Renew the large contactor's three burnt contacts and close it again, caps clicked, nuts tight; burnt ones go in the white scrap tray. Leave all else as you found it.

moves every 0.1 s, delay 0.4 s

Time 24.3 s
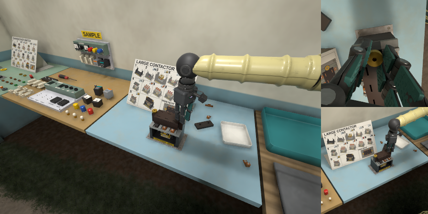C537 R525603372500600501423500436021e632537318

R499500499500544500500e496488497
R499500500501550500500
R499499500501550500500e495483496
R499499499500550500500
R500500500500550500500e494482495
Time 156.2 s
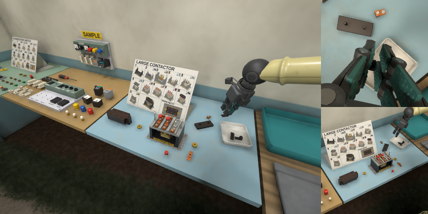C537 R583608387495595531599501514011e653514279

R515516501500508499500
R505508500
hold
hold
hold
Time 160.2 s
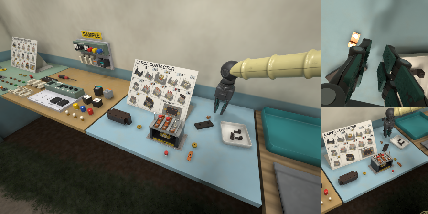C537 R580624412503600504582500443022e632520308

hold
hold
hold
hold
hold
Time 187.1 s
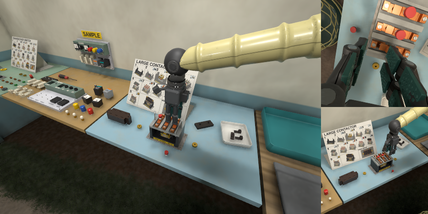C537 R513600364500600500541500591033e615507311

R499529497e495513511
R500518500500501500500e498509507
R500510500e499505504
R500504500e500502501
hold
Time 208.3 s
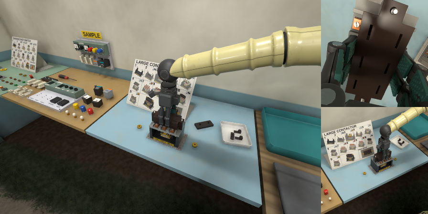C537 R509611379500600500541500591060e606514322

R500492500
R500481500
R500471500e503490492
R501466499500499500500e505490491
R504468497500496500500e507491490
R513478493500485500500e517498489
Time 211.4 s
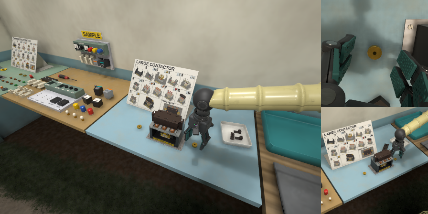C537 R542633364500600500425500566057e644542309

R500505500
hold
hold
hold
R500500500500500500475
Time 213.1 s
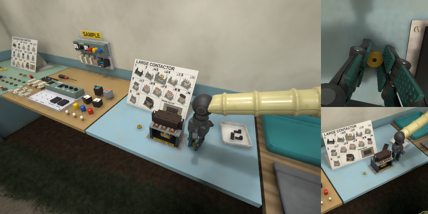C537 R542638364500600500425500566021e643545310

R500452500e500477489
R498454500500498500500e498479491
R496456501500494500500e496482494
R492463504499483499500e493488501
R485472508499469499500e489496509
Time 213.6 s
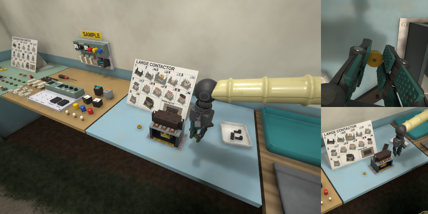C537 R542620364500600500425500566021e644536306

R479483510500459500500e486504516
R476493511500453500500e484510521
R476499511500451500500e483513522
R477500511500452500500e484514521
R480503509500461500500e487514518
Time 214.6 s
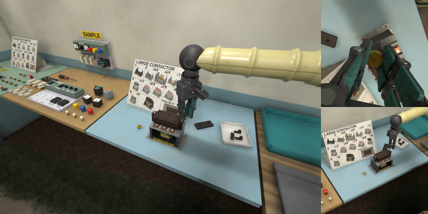C537 R526597371500600500408500460021e633535316

R499500500
hold
hold
R500500500500499500500
hold
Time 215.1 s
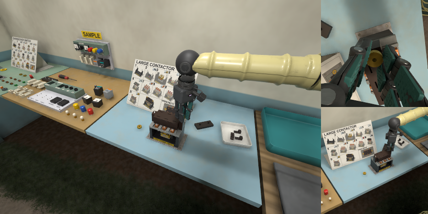C537 R525601372500600500414500449021e631538318

hold
hold
R500501500
R501502500
R501502500
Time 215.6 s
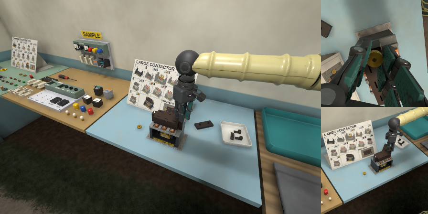C537 R524601372500600500415500448021e631538318

R500502500
R499503500
R499503500
R500502499
R500502499
R500503500
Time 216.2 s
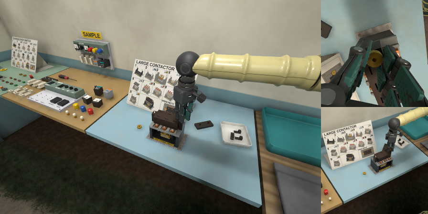C537 R525602372500600500415500448021e632538318

hold
R500500500
hold
hold
hold
hold
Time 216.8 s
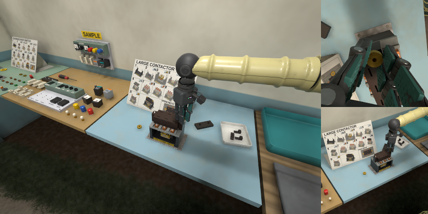C537 R525604372500600500415500448021e632539318

hold
R499500500500506500500
R499500500500515500500
R500500500500530500500e498492498
R500500500500543500500
R500500500500549500500e497485496
R500500500500551500500
R500500500501551500500e495483495
R500500500501551500500
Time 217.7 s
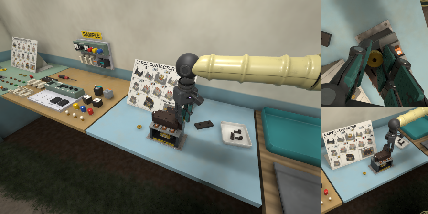C537 R525604372500600500404500471021e631536318

R500500500500551500500e494483495
R500500500500551500500
R500500500501551500500e492481495
R500500500500552500500
R500500500500553500500e490479494
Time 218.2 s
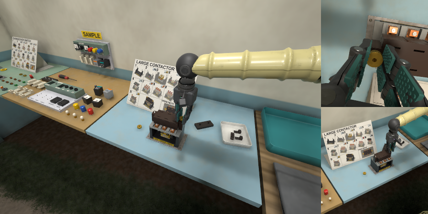C537 R525604372500600500421500562021e629527315

R500500500500554499500e489479494
R500500500500553499500
R500500500500553500500e486476492
R500500500500554500500e485477492
R500500500500553499500e483475492
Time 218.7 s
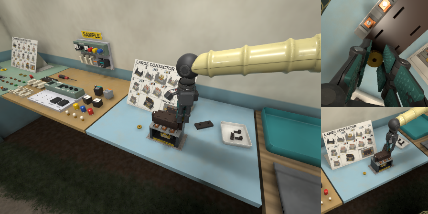C537 R525604372499600500509500600021e624516312

R500500500500553499500
R500500500500553500500e479474490
R500500500501553500500e478475490
R500500500500553499500
R500500500500554500500e471473489
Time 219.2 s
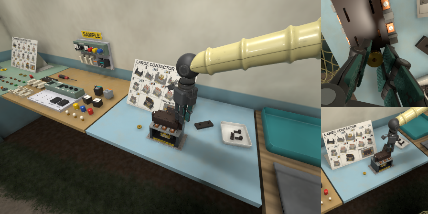C537 R525604372500600500590500544021e616503308

R500500500501553499500e470474488
R500500500501552499500
R500500500500554499500e463474487
R500500500500553499500
R500500500501553500500e458477487
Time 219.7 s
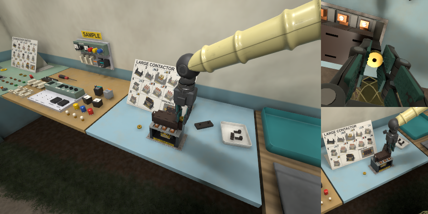C537 R525604372499600500584500446021e603489302

R500500500501547499500
R500500500500539499500e466485491
R500500500501525499500
R500500500501510499500
hold
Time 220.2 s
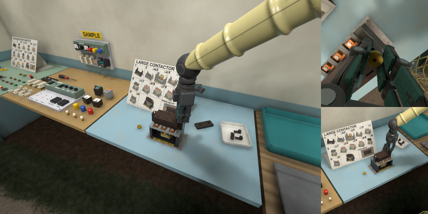C537 R525604372499600500498500400021e584475295

hold
R500500500500494500513
R500500500500485500500
R501500500500469500500e527511508
R501500500500455500500
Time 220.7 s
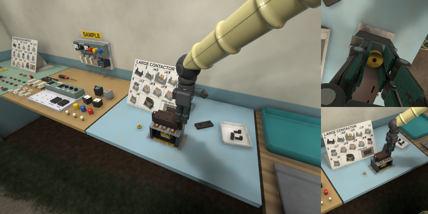C537 R525605372500600500459500409021e574471292

R500500501500449500500e541522513
R499500500500447499500
R500500500500446499500e538526513
R500500500499447500500
R500501500499447500500e533528513
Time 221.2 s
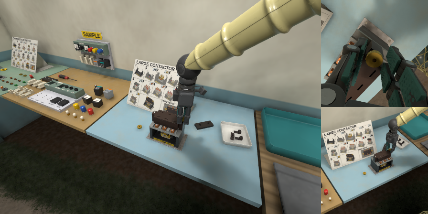C537 R525605372500600500503500400034e584476295

R499501500500447500500
R499500499500447500500e527528511
R500500499500447500500
R501501500499447500500e522527511
R499501500499447499500e520527511
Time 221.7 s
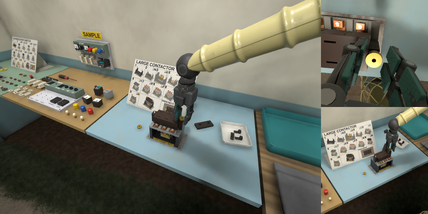C537 R525604372500600500587500451034e604490302

R499500500500447500500
R499500500500447500500e516525508
R500500500500447500500
R500501500500447500500e513524508
R499500500500447500500e512524508
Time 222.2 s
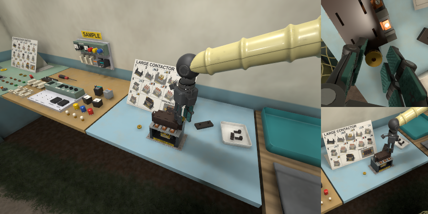C537 R525604372500600500587500548034e617504308

R499500500500447500500e510523507
R499500499500447499500e508521507
R500500500500447499500
R500500500499448500500e507519506
R499500500499449500500e507521506
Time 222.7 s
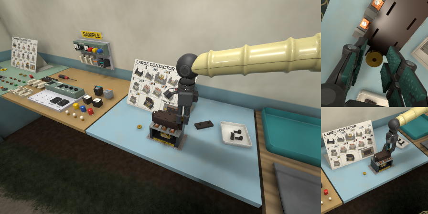C537 R525604372500600500504500600034e625518312

R500500500500450500500
R500500500500449500500e505517504
R499500499500449500500e505519505
R499501500500450500500
R499500500500455500500e503514504
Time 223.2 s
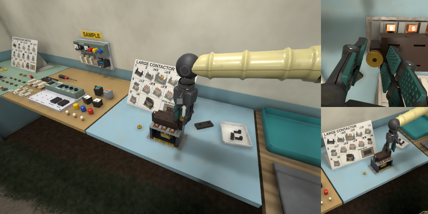C537 R525604372500600500418500557034e629529316

R499500499500463500500
R500500500500477500500
R500500500500491500500
hold
hold
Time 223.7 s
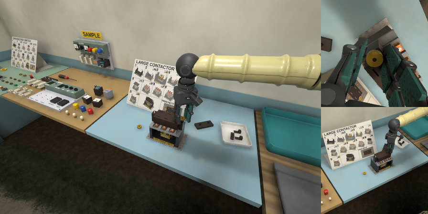C537 R525604372500600500406500467034e631537318

R500500500500506500483e499501501
R500500500500514500500
R500500500500529500500e498492498
R499500500500544500500e497487497
R500500500500550500500e496485496
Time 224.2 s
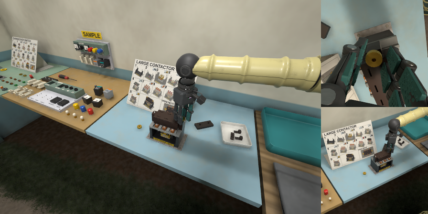C537 R525604372500600500414500448034e632539318

R500500500500551500495e495484496
R500500500500550500500
R500500500500550500500e494482496
R500500500500551499500e494484496
R500500500500551500500
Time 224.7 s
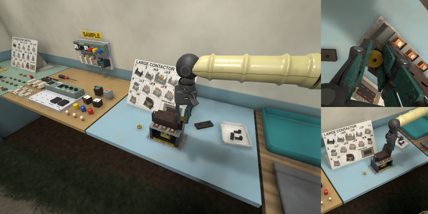C537 R525604372500600500400500508021e631534317

R500500500500551500500e492481495
R500500500500553499500e492480495
R500500500500553499500
R500500500500553500500e489478493
R500500500500553500500e489479493
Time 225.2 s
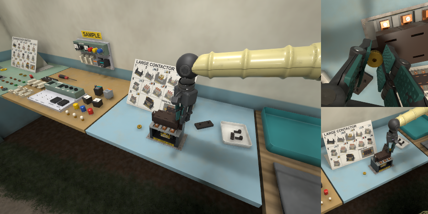C537 R525604372499600500451500587021e628524314

R500500500500553499500e487477493
R500500500500553499500
R500500500500554500500e484475491
R500500500500553500500e483476492
R500500500500553499500e480474491
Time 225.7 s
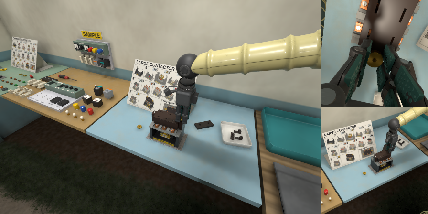C537 R525604372499600500548501588021e622512311

R500500500500553499500e477474490
R500500500500553500500e476473489
R500500500500553499500e472472489
R500500500500554499500e470473489
R500500500501553499500
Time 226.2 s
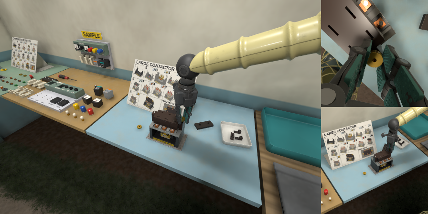C537 R525605372499600500600501504021e613499306

R500500500500553499500e463473487
R500500500500553499500e464476488
R500500500500554499500
R500500500500548500500e461480488
R500500500501539499500e468485490
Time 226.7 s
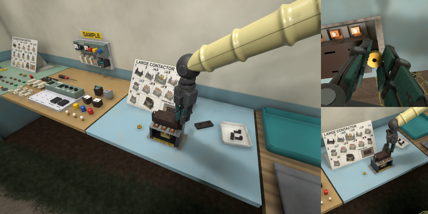C537 R525605372499600500555500417021e597484300

R500500500501525499500
hold
hold
R500499500500499500513
R500499500500494500500
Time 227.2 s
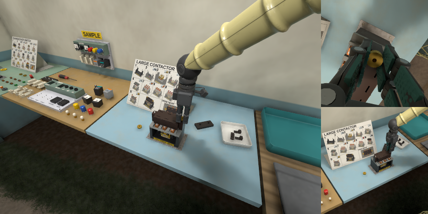C537 R525605372499600500467500406021e579473294

R500499500500486499500
R500500500500470499500e523510507
R500500500500455500500
R501501500500448500500e541523513
R500501500500447500500
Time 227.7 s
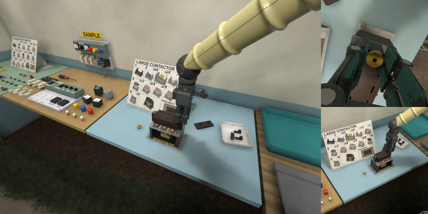C537 R525605372500600500463500407034e577473293

R499500500500446500500e537526513
R499500500499447500500
R500500500499448500500e531528512
R500500500500447500500
R500500500500447500500e527528511
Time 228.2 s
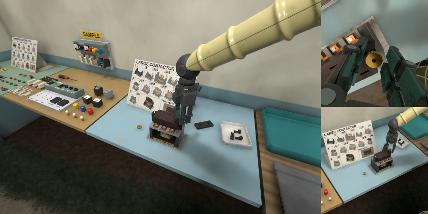C537 R525605372500600500542500409034e594482299

R499500500500447500500
R500501500500446500500e521527511
R500501500500447499500e519527510
R500500500499447499500
R499500499499447500500e515525508
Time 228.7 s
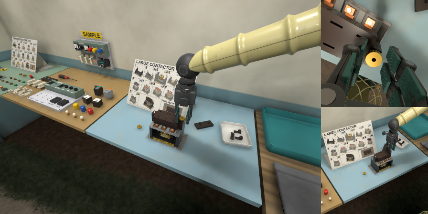C537 R525604372500600500599500489034e611497305

R499500500500447500500e515525508
R500500500500447500500e513524508
R499500500500447500500
R499500499500447500500e510522506
R499500499499448500500
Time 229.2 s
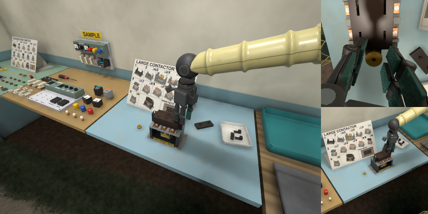C537 R525604372500600500561500579034e621511310

R500500500499449500500e507520506
R500500500500449500500e507520506
R500501500500449500500e507519505
R500500500500449500500e505518505
R499500500500449500500
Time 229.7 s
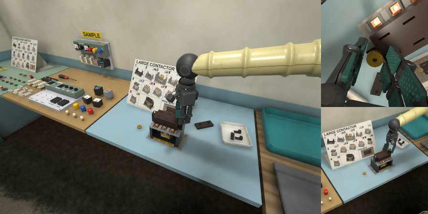C537 R525604372500600500465500594034e627523314

R499500500500450500500e504517505
R500500500500450500500
R500500500500455500500e503514504
R499499500500462500500
R499500500500475500500
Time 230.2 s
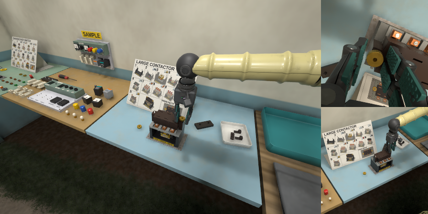C537 R525604372500600500403500523034e630532316

hold
R500500499500498500500
Re500504501
hold
R500500500500500500483
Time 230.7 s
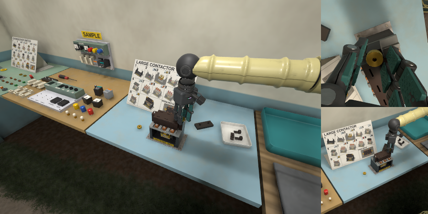C537 R525604372500600500413500450034e632539318

R500500500500504500500
R500500500500510500500
R500500500500523500500e497493499
R500500500500539499500e497489498
R500500500500548499495
